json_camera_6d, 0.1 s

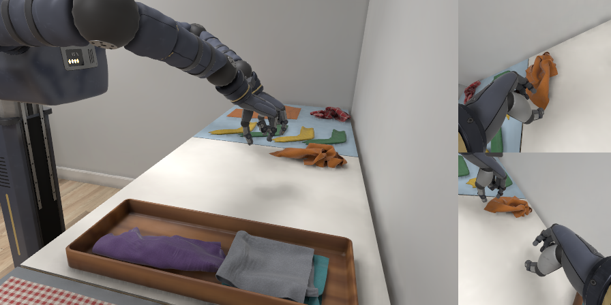R 82 -37 894, 4 90 43, 94 -18 28, 24, tips 15 20 124, 15 74 125, 6 44 74, -10 40 66, -21 39 60. L 146 -70 1123, 2 96 28, -100 4 -5, 24, tips 15 -20 124, 15 -74 125, 6 -44 74, -10 -41 66, -22 -39 59. Base. Camera 401, 4 -94 -34
{"right": {"position": [0.082, -0.037, 0.894], "rotation": [-0.326, -0.399, 0.857, 0.945, -0.175, 0.277], "gripper": 0.024, "thumb": [0.015, 0.020, 0.124], "index": [0.015, 0.074, 0.125], "middle": [0.006, 0.044, 0.074], "ring": [-0.010, 0.040, 0.066], "little": [-0.021, 0.039, 0.060]}, "left": {"position": [0.146, -0.070, 1.123], "rotation": [0.060, 0.279, -0.958, -0.998, 0.040, -0.051], "gripper": 0.024, "thumb": [0.015, -0.020, 0.124], "index": [0.015, -0.074, 0.125], "middle": [0.006, -0.044, 0.074], "ring": [-0.010, -0.041, 0.066], "little": [-0.022, -0.039, 0.059]}, "base": [0.000, 0.000, 0.000]}

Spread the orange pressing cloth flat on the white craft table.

{"right": {"position": [0.082, -0.037, 0.895], "rotation": [-0.326, -0.398, 0.857, 0.945, -0.175, 0.278], "gripper": 0.024, "thumb": [0.015, 0.019, 0.124], "index": [0.015, 0.074, 0.125], "middle": [0.006, 0.043, 0.074], "ring": [-0.010, 0.040, 0.066], "little": [-0.021, 0.039, 0.060]}, "left": {"position": [0.152, -0.068, 1.128], "rotation": [0.086, 0.283, -0.955, -0.996, 0.041, -0.078], "gripper": 0.024, "thumb": [0.015, -0.020, 0.124], "index": [0.014, -0.074, 0.125], "middle": [0.006, -0.043, 0.075], "ring": [-0.010, -0.041, 0.066], "little": [-0.022, -0.040, 0.059]}, "base": [0.000, 0.000, 0.000]}
